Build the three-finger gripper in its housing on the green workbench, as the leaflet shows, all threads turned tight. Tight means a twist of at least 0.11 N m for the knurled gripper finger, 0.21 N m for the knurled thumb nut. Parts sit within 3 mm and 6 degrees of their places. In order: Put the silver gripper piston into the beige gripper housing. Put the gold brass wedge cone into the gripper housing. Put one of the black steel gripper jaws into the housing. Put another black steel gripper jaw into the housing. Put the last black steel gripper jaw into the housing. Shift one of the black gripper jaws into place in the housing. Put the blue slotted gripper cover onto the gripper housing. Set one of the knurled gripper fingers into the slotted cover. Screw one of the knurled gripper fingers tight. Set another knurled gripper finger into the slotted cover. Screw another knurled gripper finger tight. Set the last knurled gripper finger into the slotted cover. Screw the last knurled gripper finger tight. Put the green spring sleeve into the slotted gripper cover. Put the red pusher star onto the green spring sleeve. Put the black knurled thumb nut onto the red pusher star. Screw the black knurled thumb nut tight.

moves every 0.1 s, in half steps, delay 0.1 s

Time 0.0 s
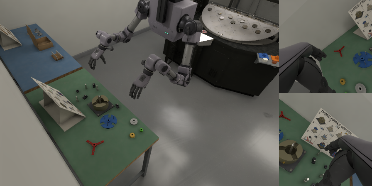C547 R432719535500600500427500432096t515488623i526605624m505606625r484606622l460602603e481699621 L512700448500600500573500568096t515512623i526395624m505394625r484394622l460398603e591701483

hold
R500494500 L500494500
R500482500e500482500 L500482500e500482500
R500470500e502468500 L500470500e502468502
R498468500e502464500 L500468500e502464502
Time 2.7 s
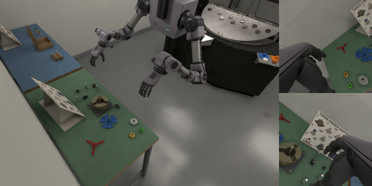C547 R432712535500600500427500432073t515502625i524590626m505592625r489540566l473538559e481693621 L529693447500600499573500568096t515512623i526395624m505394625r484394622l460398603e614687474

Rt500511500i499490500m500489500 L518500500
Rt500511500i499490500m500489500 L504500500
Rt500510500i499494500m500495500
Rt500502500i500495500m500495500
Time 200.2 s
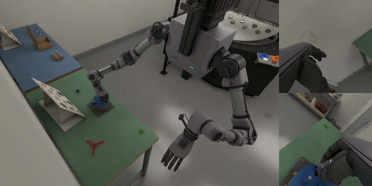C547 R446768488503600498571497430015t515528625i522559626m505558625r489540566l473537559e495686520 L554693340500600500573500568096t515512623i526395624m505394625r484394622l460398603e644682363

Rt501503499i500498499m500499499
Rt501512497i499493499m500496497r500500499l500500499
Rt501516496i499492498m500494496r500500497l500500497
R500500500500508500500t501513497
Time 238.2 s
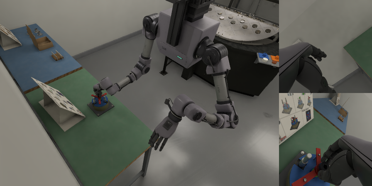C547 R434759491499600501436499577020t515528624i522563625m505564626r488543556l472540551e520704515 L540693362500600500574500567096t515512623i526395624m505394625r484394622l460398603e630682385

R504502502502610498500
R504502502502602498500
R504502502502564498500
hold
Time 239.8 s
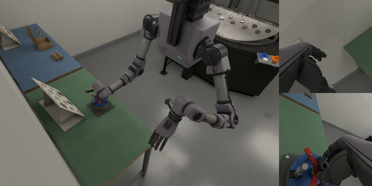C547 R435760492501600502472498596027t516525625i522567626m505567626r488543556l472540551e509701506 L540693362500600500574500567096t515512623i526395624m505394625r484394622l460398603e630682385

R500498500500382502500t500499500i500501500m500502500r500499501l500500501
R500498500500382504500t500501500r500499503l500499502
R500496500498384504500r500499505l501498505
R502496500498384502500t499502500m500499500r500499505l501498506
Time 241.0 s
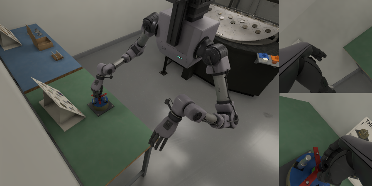C547 R435760492499600500467499406029t515525625i522569626m505569626r489540566l473537559e509693559 L540693362500600500574500567096t515512623i526395624m505394625r484394622l460398603e630682385

R498494500496386498500l500500501
R496492500496388500500
R498492498498424498500
R498496498498468498500
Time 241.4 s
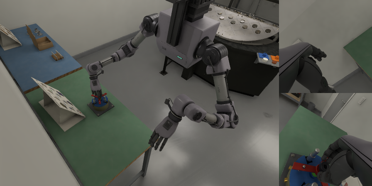C547 R435759492501600498545497411028t515525625i522569626m505568626r489540566l473537560e491689550 L540693362500600500574500568096t515512623i526395624m505394625r484394622l460398603e630682385

R500500500
hold
hold
hold
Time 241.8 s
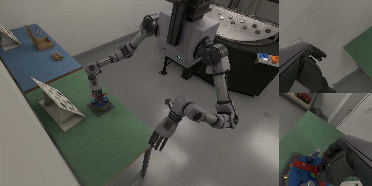C547 R435759492502600497550497414029t515525625i522569626m505568626r489540566l473537560e488689546 L540693362500600500574500567096t515512623i526395624m505394625r484394622l460398603e630682385

hold
R498500502t500500499
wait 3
Ri500498500m500498500
Rt500503501i499494500m500494500
hold
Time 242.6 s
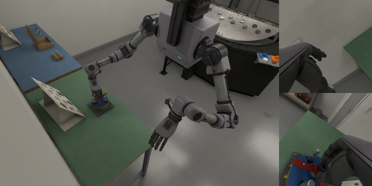C547 R435759492502600497550497414028t515525624i522568626m505568626r489540566l473537560e488689546 L540693362500600500574500567096t515512623i526395624m505394625r484394622l460398603e630682385

Rt500504500i499494499m500494499
Ri500497499m500497499
Rt501509498i500495499m500495498r500500499l500500499
Rt501514496i499493498m500493497r500500497l500500497
Rt501515496i499492498m500492497
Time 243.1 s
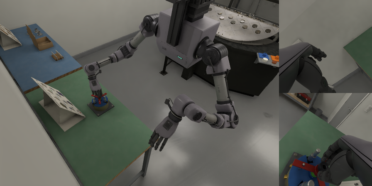C547 R435759492502600497550497414022t515527625i522564626m505564626r489540565l473537559e488689546 L540693362500600500574500567096t515512623i526395624m505394625r484394622l460398603e630682385

R500500502502502500500r500500497l500500497
R498500500502538500500r500500497l500500498
R500502500502584500500l500500498
R500502502500608500500r500500497l500500498
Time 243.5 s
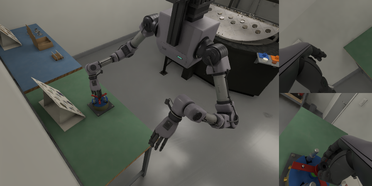C547 R435759492501600498533498406021t515528624i522564626m505564626r489540561l473537555e490689549 L540693362500600500574500567096t515512623i526395624m505394625r484394622l460398603e630682385

R500500500500614502500
R500500500500610502500r500501497l500501498
R500502500500608502500
R500502500500606502500
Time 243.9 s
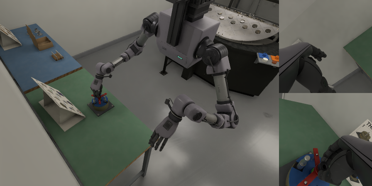C547 R435759492500600498453499412021t515528624i522564626m505564626r488541558l473538553e507691560 L540693362500600500574500567096t515512623i526395624m505394625r484394622l460398603e630682385

R500500500502608502500r500501498l500501498
R498502500502612502500
R498502500504616502500
R498500502504618502500
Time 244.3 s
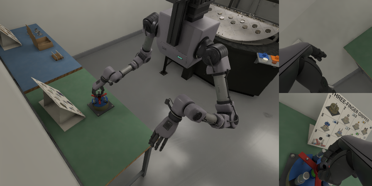C547 R434759491499600498404499474021t515528624i522564626m505564626r488542556l472539551e524700548 L540693362500600500574500567096t515512623i526395624m505394625r484394622l460398603e630682385

R498502502504616500500
R500502502504618500500
R500500502504616500500
R500502502502616500500
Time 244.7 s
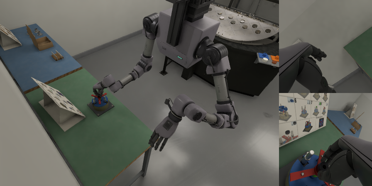C547 R434759491498600500417498556021t515527624i522563626m505563626r488542556l472539551e525704525 L540693362500600500574500567096t515512623i526395624m505394625r484394622l460398603e630682385

R500502502502616498500
R500500502502616498500
R500500502502616498500
R500500502502596498500
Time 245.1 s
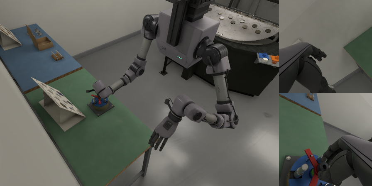C547 R434759492499600502489498599021t514527624i522563626m505563626r488542556l472539551e510701507 L540693362500600500574500567096t515512623i526395624m505394625r484394622l460398603e630682385

R500500500500550496500
hold
R500500500500502498500
hold
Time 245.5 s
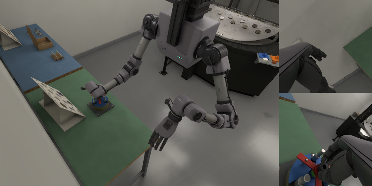C547 R434759492501600503522497598021t514527624i522563626m505563626r488542556l472539551e499696502 L540693362500600500574500567096t515512623i526395624m505394625r484394622l460398603e630682385

hold
R502500500500498500500t502508498i500496499m500496498l500501500
R502500500500496500500t500501500i500499500m500499500l500501500
R500500500500492500500t500499500i500501500m500501500l500499500
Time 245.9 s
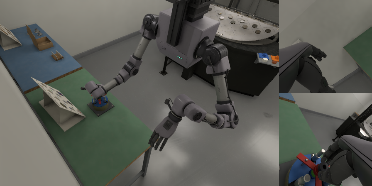C547 R434759492501600503521497598022t514527624i522563626m505564626r488542556l472540551e499696502 L540693362500600500574500567096t515512623i526395624m505394625r484394622l460398603e630682385

R500500500498480500500l500499500
R500502500498444500500t500500499i500501500m500501500
R500502498500408500500t500499500i500501500m500501500
R504502498500390500500t500497500i500504500m500504500
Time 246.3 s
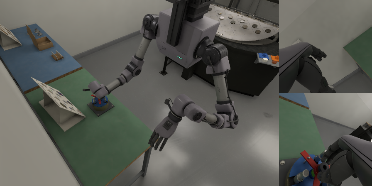C547 R434759492501600502491498600025t514525624i522564626m505565626r488542556l473539551e504699504 L540693362500600500574500567096t515512623i526395624m505394625r484394622l460398603e630682385

R502500500500386502500t500497500m500503500
R502500500498384502500t500499500m500503500r500500501l500500501
R502500500498386502500t500502500i500502500r500499505l500499504
R500498500498384502500m500500499r500498507l500499505
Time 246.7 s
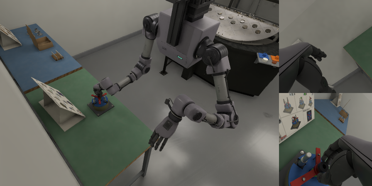C547 R434759491500600502420499560031t514523624i522568626m505569626r488542556l473539552e521704518 L540693362500600500574500567096t515512623i526395624m505394625r484394622l460398603e630682385

R502498500498386502500t501502500r500498506l500499505
R500498500498388502500i500500499r500499505l500500504
R502500500496388502500l500500503
R500498500496388500500r500500502l500500502
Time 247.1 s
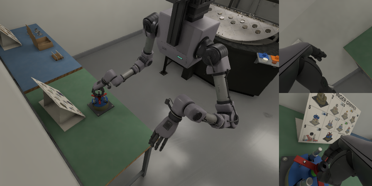C547 R435759492498600501402499479029t515525624i522569625m505569625r489540564l473538558e527703539 L540693362500600500574500567096t515512623i526395624m505394625r484394622l460398603e630682385

R500498502496392500500
R500498502496390500500r500500501
R500498502498392498500
R498496500498388498500
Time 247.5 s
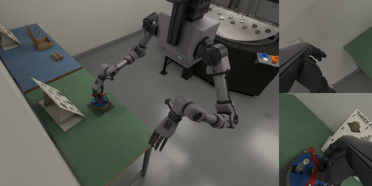C547 R435760492499600499448499415029t515525624i522569625m505569625r489540566l473538559e514695558 L540693362500600500574500567096t515512623i526395624m505394625r484394622l460398603e630682385

R498496500496388498500
R498496500496388498500
R498496500498390498500
R498494498498422496500
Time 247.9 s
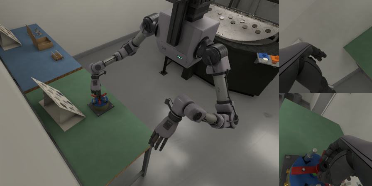C547 R435760492500600498528498404029t515525624i522569625m505569625r489540566l473538559e495689555 L540693362500600500574500567096t515512623i526395624m505394625r484394622l460398603e630682385

R500496498498466496500
hold
hold
Rt500501500m500499500
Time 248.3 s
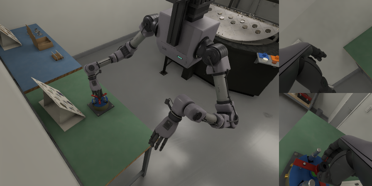C547 R435759492502600498551497414029t515525624i522569625m505569625r489540566l473538559e488689546 L540693362500600500574500567096t515512623i526395624m505394625r484394622l460398603e630682385

Rt500504500i500497500m500495500
Rt500505500
Rt500505500i500497500m500495500
Rt500499500i500497501m500500499
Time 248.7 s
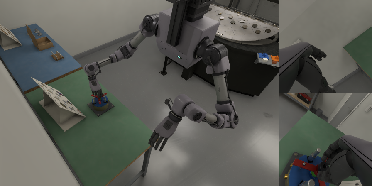C547 R435759492502600498551497414024t515527625i522566625m505566626r489540566l473538559e488689545 L540693362500600500574500567096t515512623i526395624m505394625r484394622l460398603e630682385

Ri500497501
Ri500495500
Rt500506499i500498499m500497500
Rt501512497i500496498m500495499r500500498l500500498
Rm500495499r500500497
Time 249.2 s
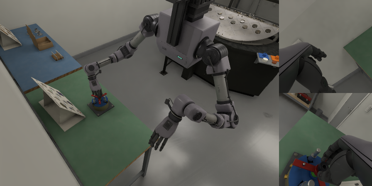C547 R435759492502600498551497414023t515527625i522564626m505565625r489540566l473538559e488689545 L540693362500600500574500567096t515512623i526395624m505394625r484394622l460398603e630682385

R500500500500504500500i500495498m500495498r500500497l500500497
R500500500500540500500m500494498r500500497
R500502498502584500500r500500497l500500498
R500500500502606500500t501512497i500494499r500500497l500500498
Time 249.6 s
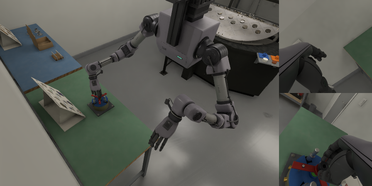C547 R435759492501600498531498405021t515529624i522565625m505565625r489540562l473538556e490689549 L540693362500600500574500567096t515512623i526395624m505394625r484394622l460398603e630682385

R500500500500610502500t501513497m500493498r500500497l500500498
R500500498498610502500t501514496i499493498m500493497r500501497l500501498
R500500498498608502500l500501498
R500500498500608502500i499492498m500492497r500501498l500501498
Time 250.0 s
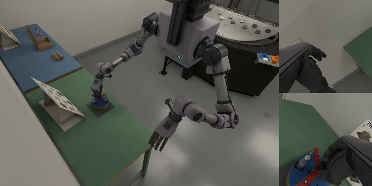C547 R435759492501600498453498412021t515529624i522565625m505565625r488540558l473538553e506691560 L540693362500600500574500567096t515512623i526395624m505394625r484394622l460398603e630682385

R498500498502610502500r500501499l500501498
R498500498504612502500
R498500500504612502500r500501499l500501499
R498500500504618502500
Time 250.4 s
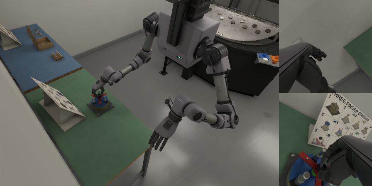C547 R435759491499600499403499474021t515529624i522564625m505565625r488542557l472539551e524700547 L540693362500600500574500567096t515512623i526395624m505394625r484394622l460398603e630682385

R498500500504616502500
R498500500504618500500
R498500502502616500500
R498500502502614500500
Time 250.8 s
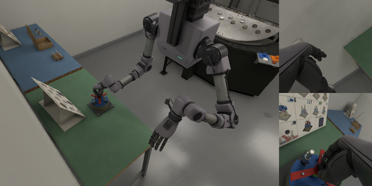C547 R434759491499600500418499557021t515528624i522564625m505564625r488542556l472540551e525704524 L540693362500600500574500567096t515512623i526395624m505394625r484394622l460398603e630682385

R498500502504616498500
R498500502504618496500
R500500502502618498500t502515496i500495498r500501500
R500500502502594498500
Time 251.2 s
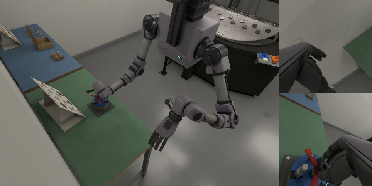C547 R434759492499600502489498599021t514528624i522563625m505564625r488542556l472540551e509701507 L540693362500600500574500567096t515512623i526395624m505394625r484394622l460398603e630682385

R500498502502550496500
hold
R500500502500502498500
Rt503511498i500497500m500495498
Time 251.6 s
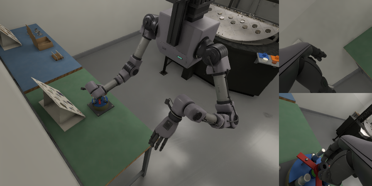C547 R434759492501600503522497598021t514528624i522564625m505564625r488543556l472540551e499696502 L540693362500600500574500567096t515512623i526395624m505394625r484394622l460398603e630682385

hold
Rt502506499i500498500m500497499
R500500500500498500500t499501500i500499500m500499500
R500500500500494500500t499500499i500500499m500501500
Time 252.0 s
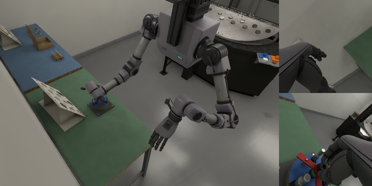C547 R434759492501600503522497598022t515527625i522564625m505564625r488543556l472540551e499696502 L540693362500600500574500567096t515512623i526395624m505394625r484394622l460398603e630682385

R500500500500490500500t499500499i500501499
R500500500500468500500t500500499m500501500
R500502500500428500500t500499500i500502500m500501500
R504502498500398500500m500502499
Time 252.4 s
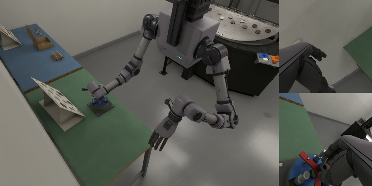C547 R433759492501600503502497600025t514526624i522565625m505566625r488543556l472540551e502698503 L540693362500600500574500567096t515512623i526395624m505394625r484394622l460398603e630682385

R504502498500388500500
R502500500498388502500m500501500r500499501l500500501
R502500500498388502500i500501500m500501501r500498504l500499504
R502500500498384502500r500499505
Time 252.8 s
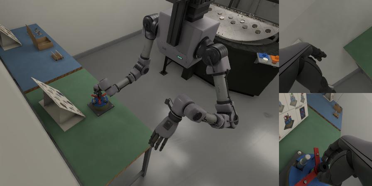C547 R434759492499600502429498570027t514525624i522566625m505568625r488542557l472540551e519704515 L540693362500600500574500567096t515512623i526395624m505394625r484394622l460398603e630682385

R500498500498384502500t501500500i500501500r500499505l500499504
R500498500498386502500r500499505l500499504
R502498500498386502500i500501501r500499504l500499504
R502498500496388500500
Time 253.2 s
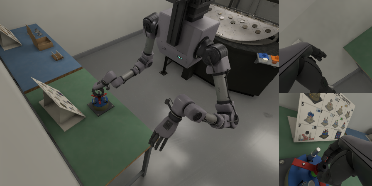C547 R434760491498600501400498491028t515525624i522568625m505568625r489541563l473538557e527703536 L540693362500600500574500567096t515512623i526395624m505394625r484394622l460398603e630682385

R500498500496390500500r500500502
R500498500496392500500
R500498502496392498500
R498498502498390498500
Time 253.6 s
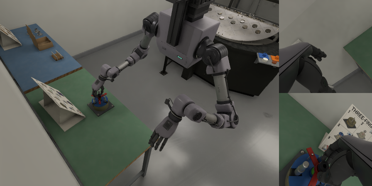C547 R435760492498600500438499421029t515525624i522568626m505568625r489540566l473538559e517696555 L540693362500600500574500567096t515512623i526395624m505394625r484394622l460398603e630682385

R498496500498390498500
R500496498496388498500
R498496500496386496500
R498496500496400496500
